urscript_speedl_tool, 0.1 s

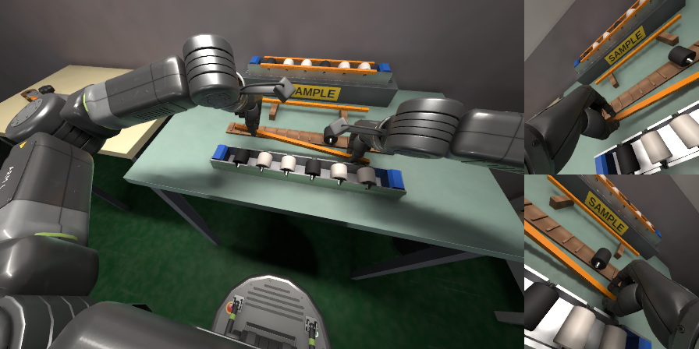R 221 362 311, 1 100 7, 19 -7 98, 8, tips 15 29 125, 16 61 126, 7 44 74, -10 40 66, -22 40 59. L -33 308 363, 2 100 5, -23 5 -97, 0, tips 15 -37 124, 16 -57 125, 6 -45 63, -10 -43 56, -22 -41 51. Base. Camera 386, -4 82 57, 100 4 0

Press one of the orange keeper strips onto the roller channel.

speedl(in_tool([0.000, 0.000, 0.000, 0.00, 0.00, 0.00]), a=5) # right
rq_move(255) # right
set_thumb([0.000, 0.010, -0.001]) # right
set_index([0.004, -0.019, 0.001]) # right
set_middle([0.000, 0.000, 0.000]) # right
set_ring([0.000, 0.000, 0.000]) # right
set_little([0.000, 0.000, 0.000]) # right
speedl(in_tool([0.000, 0.000, 0.000, 0.00, 0.00, 0.00]), a=5) # left
rq_move(255) # left
set_thumb([0.000, 0.000, 0.000]) # left
set_index([0.000, 0.000, 0.000]) # left
set_middle([0.000, 0.000, 0.000]) # left
set_ring([0.000, 0.000, 0.000]) # left
set_little([0.000, 0.000, 0.000]) # left
set_base([0.000, 0.000, 0.00])
